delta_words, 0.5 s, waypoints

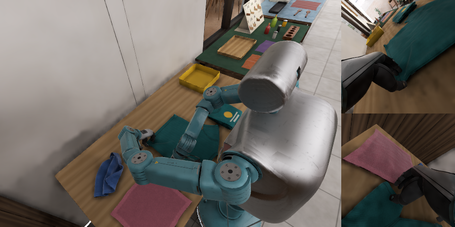R -56 888 359, 0 100 0, -85 0 -52, 29, tips 15 25 125, 21 68 125, 4 69 125. L -190 892 562, 0 100 0, -63 0 -78, 29, tips 15 -25 124, 21 -69 125, 4 -69 125. Base. Camera 1719, -5 75 66, 100 7 0

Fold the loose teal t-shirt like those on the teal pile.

R down 16 tipaway 0 close 1t500499500i500500500m500500500 L down 14 away 2 tipaway 0 close 1t500500500i500501500m500500500 B500500500
